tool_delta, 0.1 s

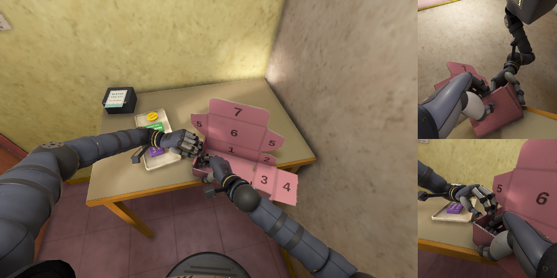R -23 613 327, -55 80 24, -5 -32 95, 37, tips 17 20 125, 20 72 125, 4 71 125, -13 68 121, -27 71 110. L -44 572 371, 82 53 -23, -51 85 14, 17, tips 15 -30 123, 21 -61 126, 4 -63 126, -13 -64 123, -27 -56 109. Base. Head 3 52. Camera 1443, 0 79 61, 100 0 0

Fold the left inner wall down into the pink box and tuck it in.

R503502501500501499500t499501500i502503501m500500501r500500500l500500500 L501509510499501499485t502486496i500511496m501508497r501506498l500500500 B500500500
